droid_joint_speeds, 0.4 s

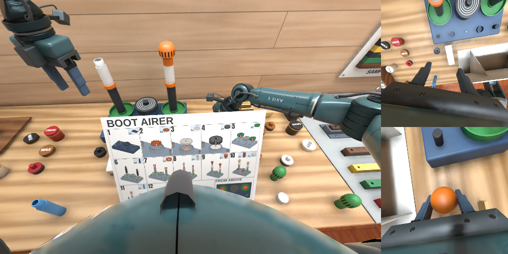R joints 73 36 -94 79 -76 56 -58, 516 -107 38, -1 49 -87, 100 2 0, 53. L joints 113 54 -98 98 -75 99 21, 459 282 302, 0 1 -100, -38 -93 0, 62. Torso joints 387. Base. Head -3 49. Camera 107 -5 532, 65 -4 -76, -6 -100 0

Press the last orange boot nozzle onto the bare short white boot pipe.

[0.28, 0.09, 0.01, 0.34, -0.10, 0.07, 0.61, 0.57, 0.00, 0.00, 0.00, 0.00, 0.00, 0.00, 0.00, 0.43, 0.000, 0.000, 0.000, 0.000, 0.00, 0.00]
